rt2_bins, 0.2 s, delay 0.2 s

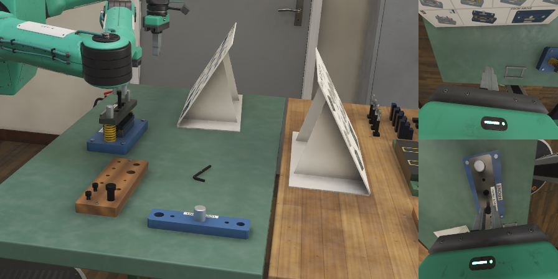R 401 -84 141, 0 1 -100, -99 17 0, 14. L 481 263 181, 0 0 -100, -30 -96 0, 0. Base. Camera 589 -1694 582, 4 94 -34, 100 -2 5

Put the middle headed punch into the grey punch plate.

0 128 128 127 128 128 128 254 128 128 128 128 128 128 255 128 128 128
